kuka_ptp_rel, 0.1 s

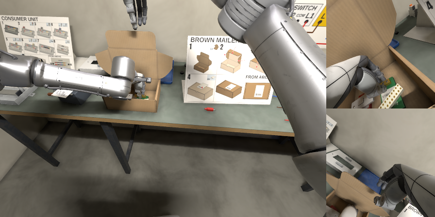R joints 104 24 -55 51 -121 94 -127, 750 44 331, -1 -1 -100, 98 -17 -1, 29, tips 15 28 134, 25 73 136, 6 74 135, -11 74 131. L joints 88 45 -99 108 46 -57 90, 692 57 31, 0 0 -100, -98 18 0, 8, tips 16 -36 134, 25 -58 136, 7 -61 135, -11 -62 131. Torso joints 649. Base. Camera 137 -5 508, 68 -6 -73, -9 -100 0

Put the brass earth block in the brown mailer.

R: PTP_REL {A1 0.22, A2 -0.38, A3 -0.13, A4 -0.59, A5 -0.11, A6 0.16, A7 0.12}
L: GRIP(0.0)
